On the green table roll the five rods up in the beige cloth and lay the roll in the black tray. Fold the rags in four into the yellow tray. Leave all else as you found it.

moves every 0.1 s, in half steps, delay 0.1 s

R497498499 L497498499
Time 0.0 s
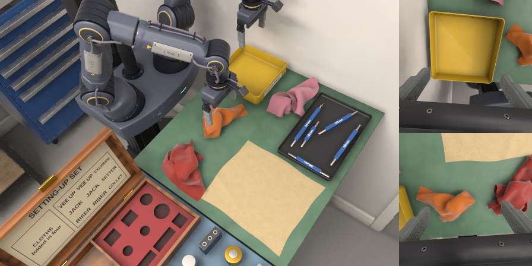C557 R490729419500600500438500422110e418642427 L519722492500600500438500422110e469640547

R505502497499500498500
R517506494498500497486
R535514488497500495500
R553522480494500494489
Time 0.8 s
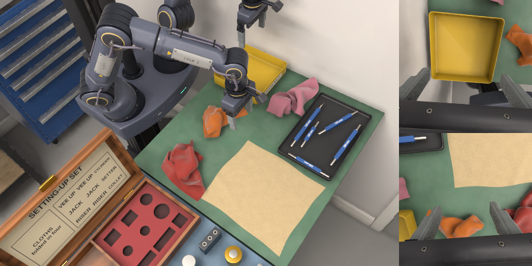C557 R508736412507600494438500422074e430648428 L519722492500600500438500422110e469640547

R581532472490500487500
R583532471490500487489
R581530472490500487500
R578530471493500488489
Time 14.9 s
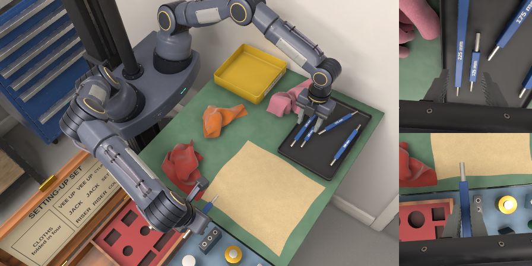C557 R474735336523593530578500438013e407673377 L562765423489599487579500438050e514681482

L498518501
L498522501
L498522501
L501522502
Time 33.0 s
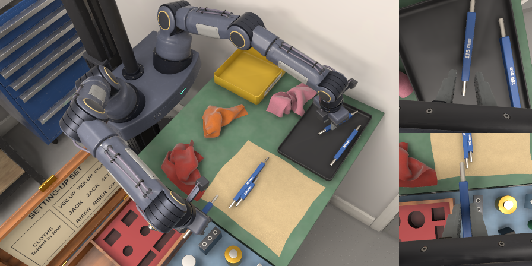C557 R474735336523593530578500438013e407673377 L582767426518598511551500414028e512696471

L498520504
L499522503
L498520501
L498516501
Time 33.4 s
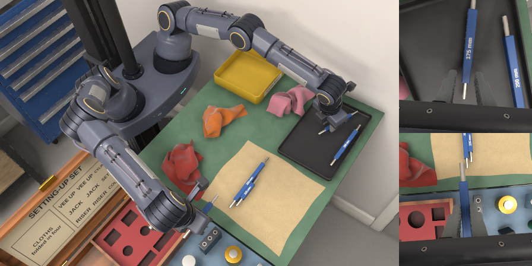C557 R474735336523593530578500438013e407673377 L582770426518598511551500414028e513697470

L498510504
hold
hold
hold
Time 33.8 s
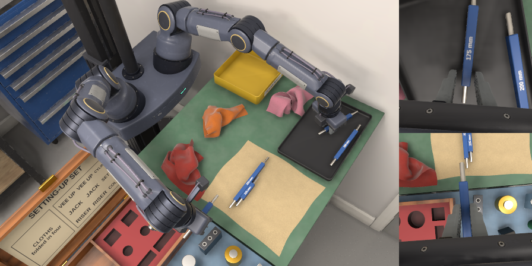C557 R474735336523593530578500438013e407673377 L582773426518598511551500414028e513699470

hold
L498498501500500500472
hold
L498500504
hold
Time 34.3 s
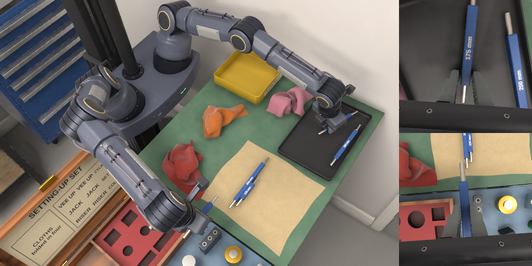C557 R474735336523593530578500438013e407673377 L582773425518598511551500414015e513699470

hold
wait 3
L498492504
L496482505
L495464503
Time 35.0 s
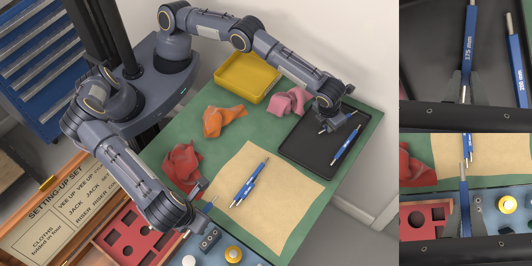C557 R474736336523593530578500438013e407673377 L581773426518598511551500414013e513699470

L492452502
L490452499500504500500
L486458497500510500500
L481470493500520500500
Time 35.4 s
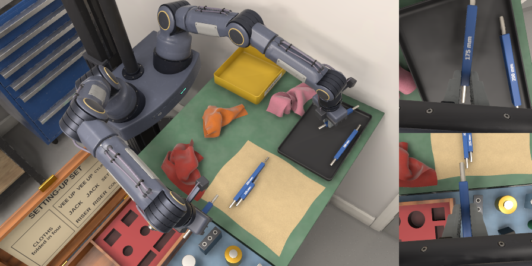C557 R474735336523593530578500438013e407673377 L580763425518598510548500412013e511692471

L479480489500526500500
L477490486500530500500
L476492484500534500500
L475494485500534500500e496478509
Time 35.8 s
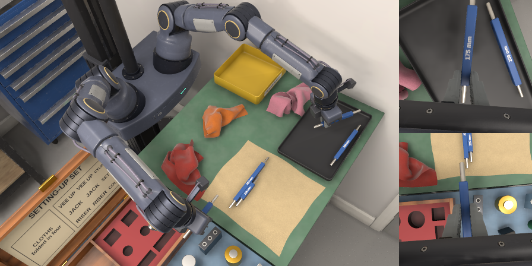C557 R474736336523593530578500438013e407673377 L575761422520598506529500404013e508686472

L475494485500534500500e496482509
L476494484500534500500
L475494482500534500500
L475492482500534500500
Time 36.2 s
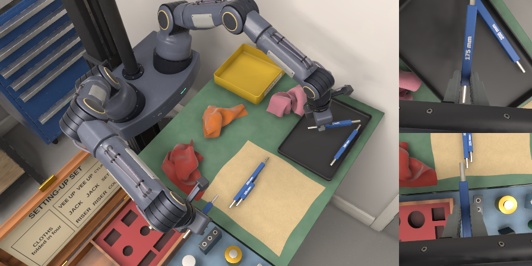C557 R474736336523593530578500438013e407673377 L571760419521598502508501400013e508682473

L476492484499534498500
L476494484499534498500
L476492484500534500500
L475494482500534500500
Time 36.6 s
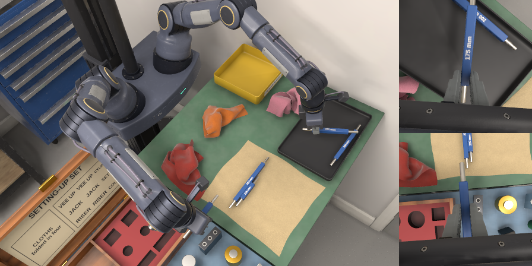C557 R474735336523593530578500438013e407673377 L566759414521598496481500402013e506678475

L476494484500534500500
L476494484498534501500
L477492486498532501500
L476494484500532500500
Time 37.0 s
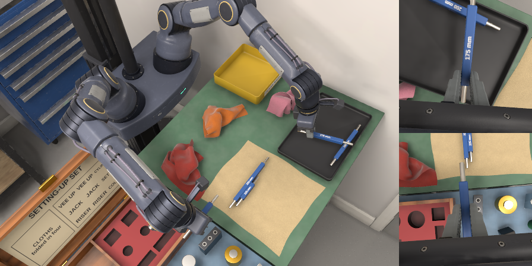C557 R474736336523593530578500438013e407673377 L562758411519598492460500408013e506676476

L476494484500534500500
L475494482500536500500
L477494486500534500500
L475494482499534498500
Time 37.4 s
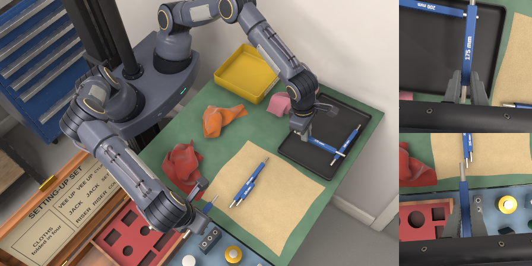C557 R474736336523593530578500438013e407673377 L556757406516598487437500423013e506675477

L477494486499530498500
L485494490500520500500
hold
hold
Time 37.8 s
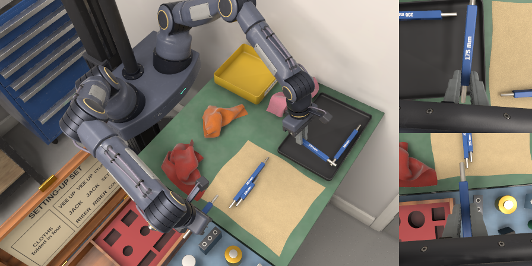C557 R474735336523593530578500438013e407673377 L553757404514598485426501433013e506675477

hold
L489500497497514499500
L479500489497528499500
L475502485500534500500
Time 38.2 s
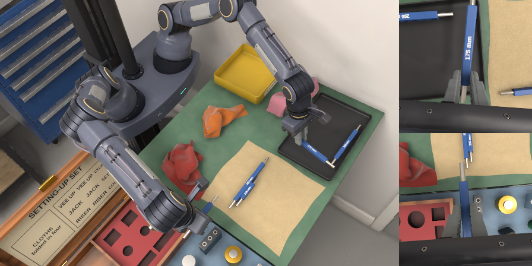C557 R474736336523593530578500438013e407673377 L552757403513598483422500437013e506675477

L475504485500534500500
L475504485500534500500
L475502485500532500500
L475502485500534500500
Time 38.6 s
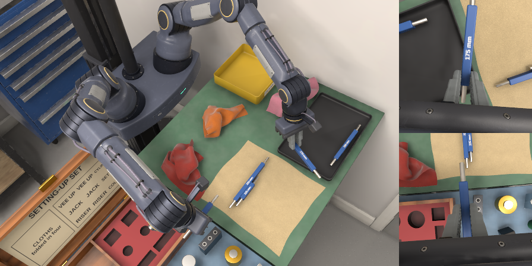C557 R474735336523593530578500438013e407673377 L546758399508598481408500460013e507676477

L475504485498534501500
L475504485498534501500
L475504485500532500500
L475502485499534498500
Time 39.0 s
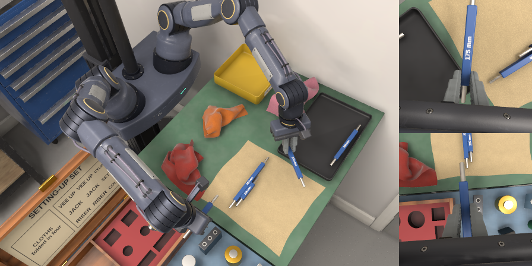C557 R474736336523593530578500438013e407673377 L541759396503598480401500483013e507679476

L475502485499534498500
L475504485500534500500
L474504483498534501500
L475504485498534501500
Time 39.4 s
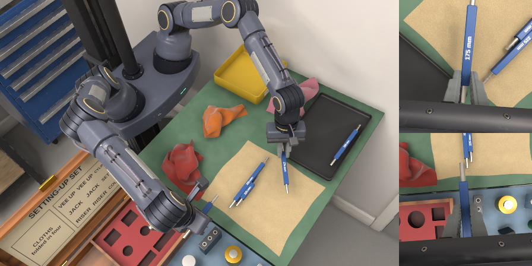C557 R474736336523593530578500438013e407673377 L536760392498598479400500508013e508681474

L476504487500532500500
L475504485500534500500
L474502483500534500500
L475504485500534500500
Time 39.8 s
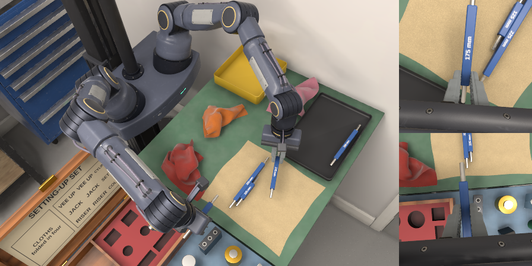C557 R474736336523593530578500438013e407673377 L532761389494598480404500529013e507684472

L476502487497532499500
L476502487497532499500
L476504487500532500500
L476510487500528500500
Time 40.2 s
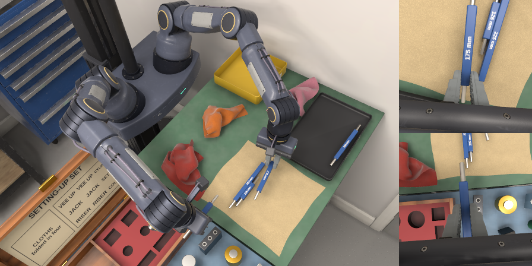C557 R474735336523593530578500438013e407673377 L527762385490598482414500550013e507687469

L480516491500522500500
L487522494498514501500
L492524498
L494522501
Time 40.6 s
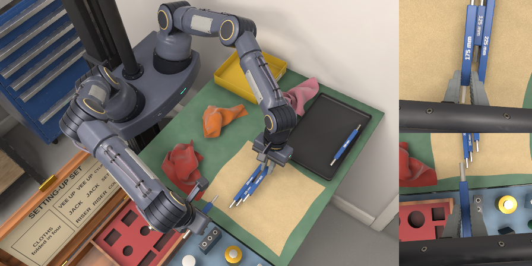C557 R474736336523593530578500438013e407673377 L523767383487598483421500562013e506692465

L497514502500500500500
hold
L499500503
hold
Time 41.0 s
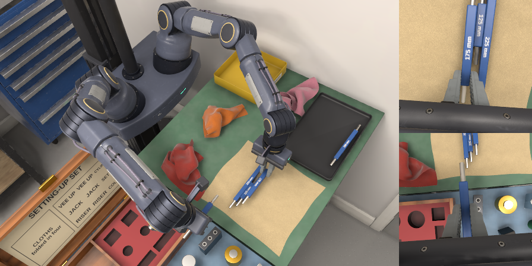C557 R474736336523593530578500438013e407673377 L523769383487598484421500562013e506693465

hold
L499500503
L499504503
L499510503
L499512503
L498514504
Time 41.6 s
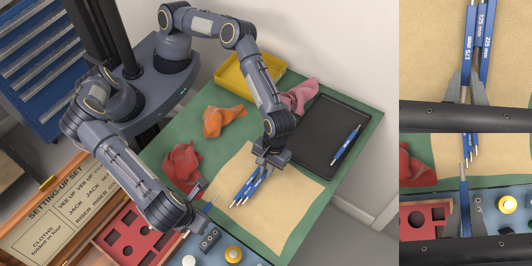C557 R474736336523593530578500438013e407673377 L523771382487598484421500562013e506694465

L498514504
L500510504
L500506504
L499502503
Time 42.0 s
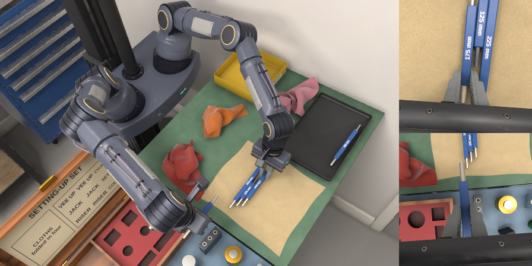C557 R474736336523593530578500438013e407673377 L523774383487598484421500562013e506695464

hold
hold
L499498503500500500510
L499498503500500500504
hold
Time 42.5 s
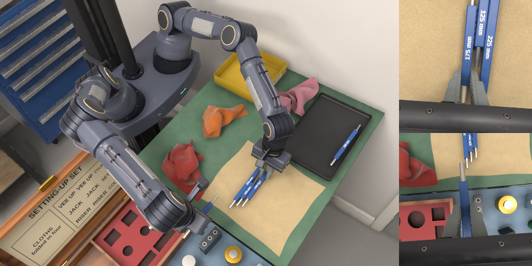C557 R474736336523593530578500438013e407673377 L523774383487598484421500562013e506696464

hold
hold
hold
hold
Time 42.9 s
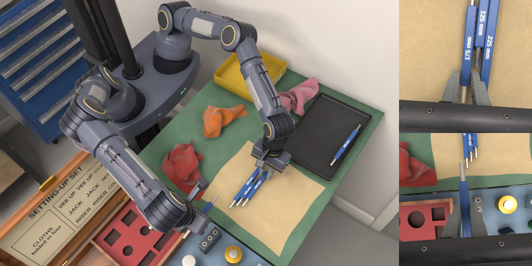C557 R474736336523593530578500438013e407673377 L523774382487598484421500562017e506696464

hold
L500494504
L501488506
L501476506
L502470508
L505464509
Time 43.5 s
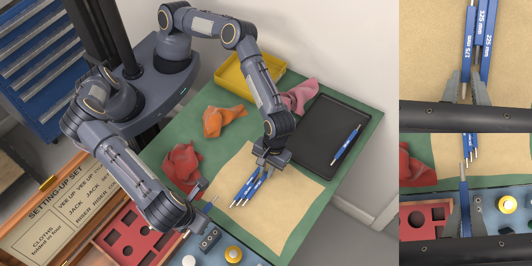C557 R474736336523593530578500438013e407673377 L523771383487598484421500562017e506694465

L510466513499500498500
L526470519500500496500
L543476528499500491500
L562484537498500489500
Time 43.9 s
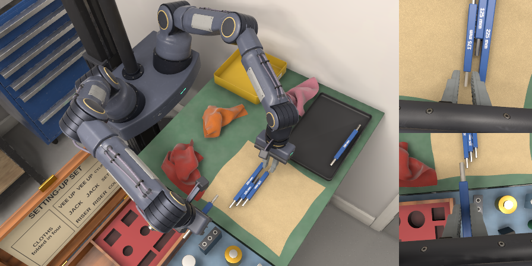C557 R474736336523593530578500438013e407673377 L527765386489598483421502562017e507690467

L574488544497500488500
L580492547498500485500
L583492548497500483500
R500498504 L586492549497500483500
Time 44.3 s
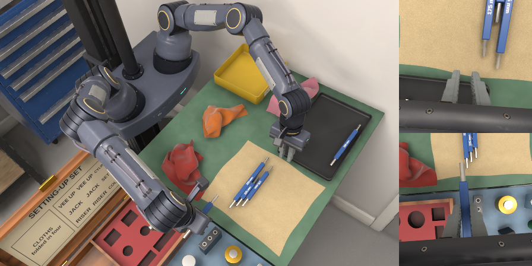C557 R474736336523593530578500438013e407673377 L542763394498598482422510562017e510687473

R504500507 L583492548498498485500
R513506518 L582492546498498485500
R524516532 L585492547498500485500e523508530
R540526546 L585492547498500485500
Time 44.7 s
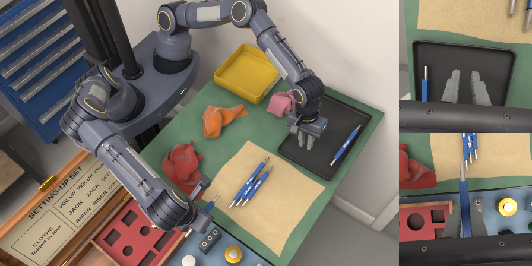C557 R475737338523593530578500438013e408673377 L559761403509598480423520561017e514685480

R550534556 L582494546498498485500
R555540565 L583492548497498483500
R555538565 L579492546497500483500
R555538565 L579492546498500485500
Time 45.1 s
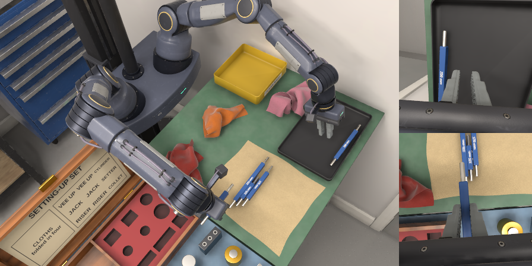C557 R486744349523593530578501438013e411672378 L577760412520596479425529560017e519686486

R555540565 L574496542497500488507
R555540565 L566504535498500489500
R553538561 L551512523498500492500
R549538554 L538518512
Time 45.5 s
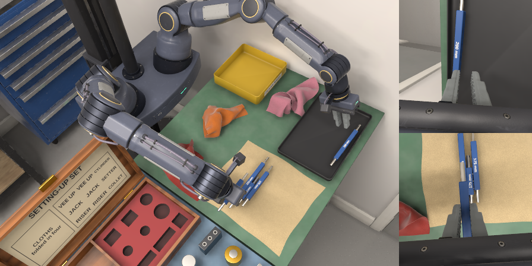C557 R499754363523593530578501438013e420674381 L592761420528593477428536560024e523691489

R540538546 L528522508
R528536535 L524524504
R517532525 L521522504
R512528516 L515518502
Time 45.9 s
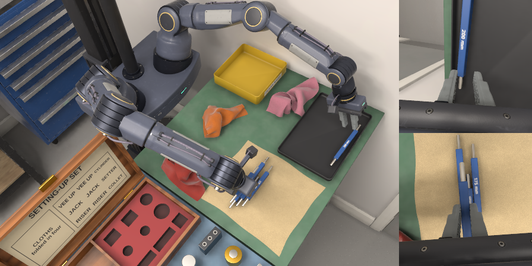C557 R506761370523593530578501438013e424677382 L598765421528593477429537560024e524697488

R508526514 L511512503
R504522511
R502514508 L501500502
hold
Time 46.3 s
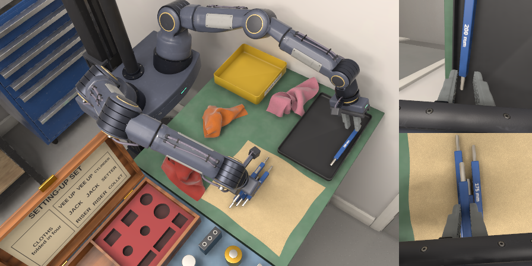C557 R508766372523593530578500438013e427679381 L600768421528593477429537560024e524702486

R499500503
L497498502
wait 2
R497500499 L498502501
R498502497 L499504498502498499496
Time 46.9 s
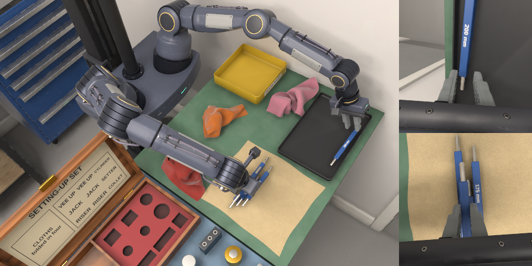C557 R508767373523593530578500438013e427680381 L600768421528593477429537560024e524703485

R497506495 L500508496
R494508494 L500510496500500500500
R495510496 L501512497
R497508499 L502510499
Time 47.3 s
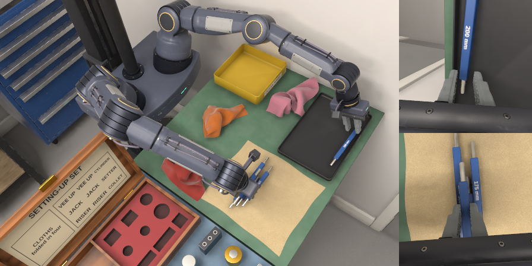C557 R507768371523593530578500438013e427680381 L601770420528593477428536559021e524706483

R498506501 L499510498
R498504501 L500508500
R498502501 L498506501
R498500501 L498502501
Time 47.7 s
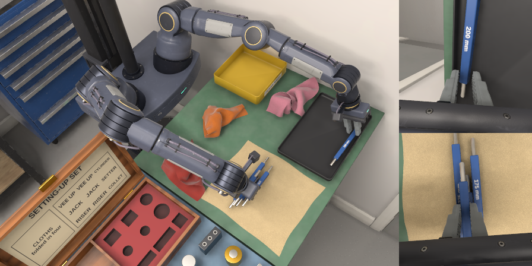C557 R507770371523593530578500438013e428681380 L602772419528593477428536559020e523711481

L497500502
hold
hold
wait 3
L495498503
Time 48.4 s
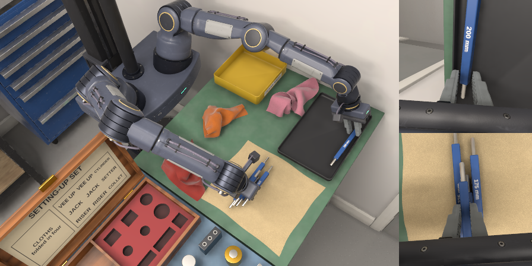C557 R507770371523593530578500438013e428681380 L602773419528593477428536559020e523712480

hold
L495498503
L495498503
hold
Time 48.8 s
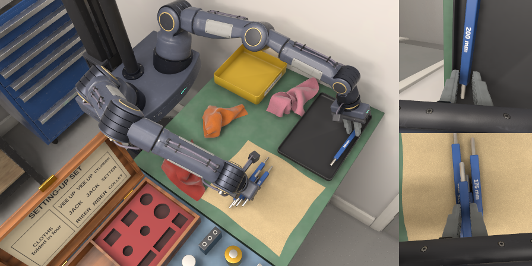C557 R507770371523593530578500438013e428681380 L602773419528593477428536559020e523711481

hold
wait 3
L497500502
hold
hold
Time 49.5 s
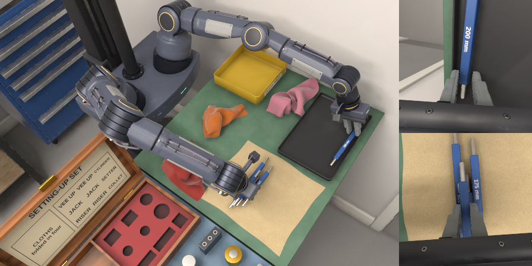C557 R507770371523593530578500438013e428681380 L602773419528593477428536559020e523711481

hold
R498500501500500500510 L495498503500500500480
R498500501500500500509
hold
hold
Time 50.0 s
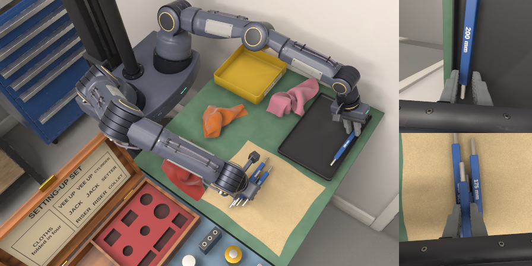C557 R507770371523593530578500438015e428682380 L602773419528593477428536560020e523711481

hold
hold
hold
hold
R498492501 L497500502
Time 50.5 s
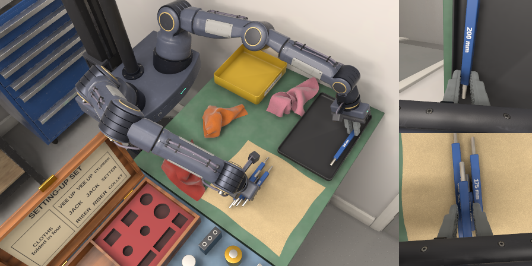C557 R507770371523593530578501438022e428682380 L601772419528593477428536560015e523711481

R496486498 L495498503
R495478496 L494494506
R491472494 L494490506
R488464491 L491484505
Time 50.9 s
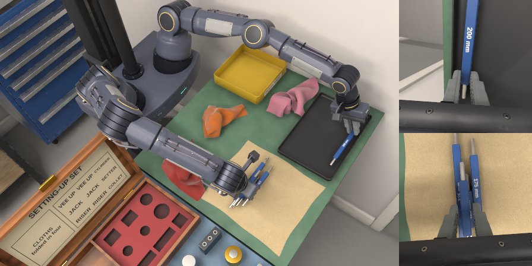C557 R506767370523593530578501438022e426680381 L601772419528593477428536560014e524708482

R482462490498500501500 L487480506
R469466491495500503500 L478476506
R453470488491500505508 L474476507
R432472488489500509500 L467476504
